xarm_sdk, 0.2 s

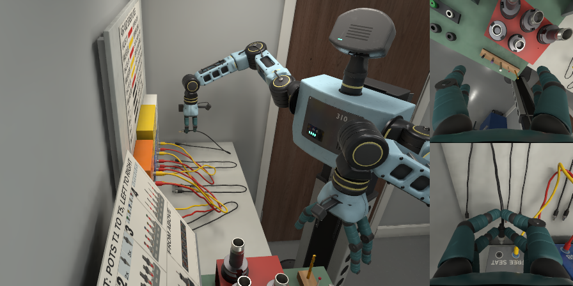R 228 -614 966, -1 0 -100, 51 86 -1, 0, tips 19 -8 129, 19 6 128, -19 12 130, -19 -12 130. L 471 269 1175, 0 0 -100, 0 -100 0, 112, tips 19 66 131, 19 -66 131, -19 -66 131, -19 66 131. Base. Camera 952 484 1646, -54 -68 -49, -80 60 5
right.set_servo_cartesian([227.6, -613.9, 965.6, -179.5, -0.6, 149.6])
right.set_gripper_position(0)
right.move_thumb(19.0, -8.1, 128.9)
right.move_index(18.6, 5.5, 128.1)
right.move_middle(-18.6, 11.7, 130.1)
right.move_ring(-18.6, -11.7, 130.1)
left.set_servo_cartesian([471.3, 269.2, 1175.2, -179.9, 0.2, 0.0])
left.set_gripper_position(850)
left.move_thumb(18.6, 66.1, 131.0)
left.move_index(18.6, -66.1, 131.0)
left.move_middle(-18.6, -66.1, 131.0)
left.move_ring(-18.6, 66.1, 131.0)
base.move(0.0, 0.0, 0.0)

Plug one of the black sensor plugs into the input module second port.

right.set_servo_cartesian([261.8, -556.1, 1008.2, -179.9, -0.6, 149.6])
right.move_thumb(19.0, -0.3, 125.1)
right.move_index(18.6, -6.6, 122.0)
right.move_middle(-18.6, -6.0, 122.0)
right.move_ring(-18.6, 5.5, 122.3)
left.set_servo_cartesian([471.5, 269.2, 1175.1, -180.0, 0.1, 0.0])
